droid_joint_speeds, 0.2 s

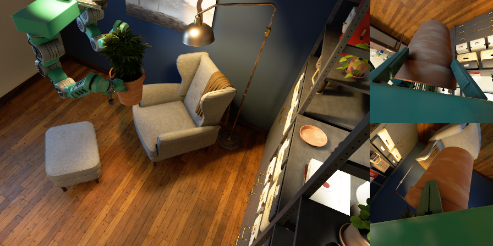R joints 25 -25 72 85 118 -149 -45, 432 -233 1431, 36 67 -64, -78 -16 -61, 0. L joints -32 -40 86 89 59 -122 21, 360 -72 1436, 32 -55 -77, 87 49 2, 104. Torso joints 610. Base. Camera 934 -1248 2413, -10 67 -74, 96 25 10

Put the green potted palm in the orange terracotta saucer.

[0.00, 0.01, 0.00, -0.01, -0.01, 0.01, -0.01, 1.00, 0.00, 0.01, 0.00, -0.01, 0.00, 0.00, 0.00, 0.04, 0.000, 0.262, -0.088, 0.06]
